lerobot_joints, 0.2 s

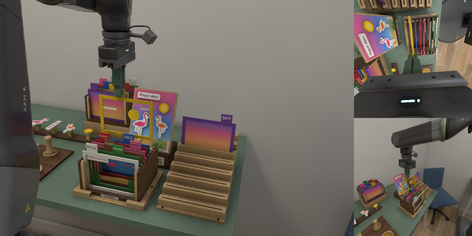R joints -10 25 74 0 82 103, 549 23 262, 0 -1 -100, -100 5 0, 2. Torso joints 398. Camera -144 -274 518, 90 18 -40, 22 -97 4
{"j1.pos": -10.4, "j2.pos": 25.0, "j3.pos": 73.6, "j4.pos": -0.4, "j5.pos": 81.6, "j6.pos": 103.2, "grip.pos": 2, "t1.pos": 398.0}

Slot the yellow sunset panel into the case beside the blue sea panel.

{"j1.pos": -10.6, "j2.pos": 25.5, "j3.pos": 75.0, "j4.pos": -0.2, "j5.pos": 79.5, "j6.pos": 103.3, "grip.pos": 0, "t1.pos": 398.1}
